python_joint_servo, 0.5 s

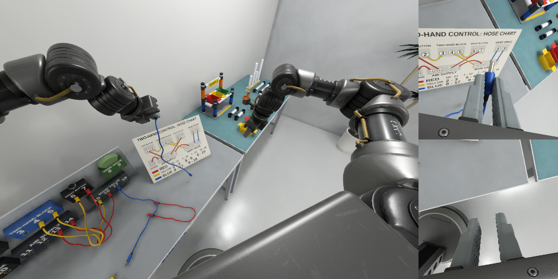R joints 92 60 -87 110 -80 -3 110, 517 -384 343, 22 12 -97, 48 -88 0, 20. L joints 102 16 -86 99 -69 -19 164, 623 4 481, 56 -35 -75, -21 -93 28, 11. Torso joints 915. Base. Head -21 46. Camera 125 -32 810, 65 -25 -72, -37 -93 0
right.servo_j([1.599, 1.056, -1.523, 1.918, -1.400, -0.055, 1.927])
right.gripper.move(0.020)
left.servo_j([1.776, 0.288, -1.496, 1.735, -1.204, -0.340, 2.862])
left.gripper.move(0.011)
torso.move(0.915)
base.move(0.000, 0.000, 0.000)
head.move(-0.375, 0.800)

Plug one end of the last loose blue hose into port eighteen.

right.servo_j([1.599, 1.049, -1.523, 1.913, -1.401, -0.055, 1.929])
left.servo_j([1.775, 0.294, -1.495, 1.737, -1.203, -0.339, 2.858])
left.gripper.move(0.000)
base.move(0.000, 0.000, -0.066)
